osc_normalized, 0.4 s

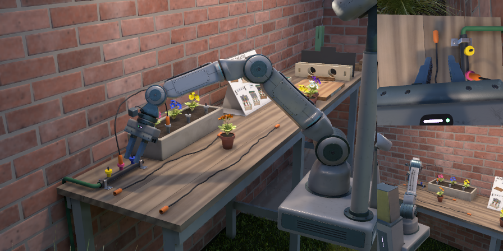R 614 419 106, 17 47 -86, 98 0 20, 30. Base. Camera -313 1516 681, 51 -80 -31, -85 -52 -4

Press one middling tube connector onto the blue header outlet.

[0.024, 0.185, -0.143, 0.262, 0.201, -0.259, 0.46, 0.000, 0.000, 0.000]
